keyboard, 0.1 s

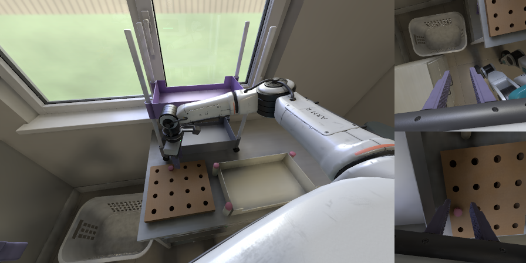R -85 516 340, 1 100 2, -10 2 -99, 44. L -355 319 18, -1 100 9, 100 0 9, 44. Base. Head -25 44. Camera 1371, 0 69 72, 100 0 0

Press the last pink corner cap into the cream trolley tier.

R> a12 f11 w1
